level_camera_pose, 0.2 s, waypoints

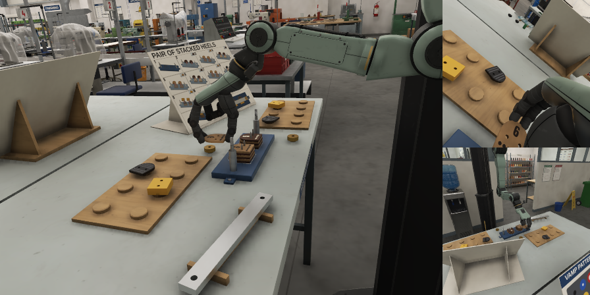R -35 287 792, -1 100 0, -97 -1 26, 49, tips 20 23 148, 31 91 150, 8 91 149, -13 49 70. Base. Camera 368, -3 38 93, 100 7 0
R491572448499600500403499526049t500500500i500500500m500500500r500500500 B500500500

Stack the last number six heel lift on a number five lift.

R510568464500600500404500527035t501513498i499492499m500493498r500501498 B501500501
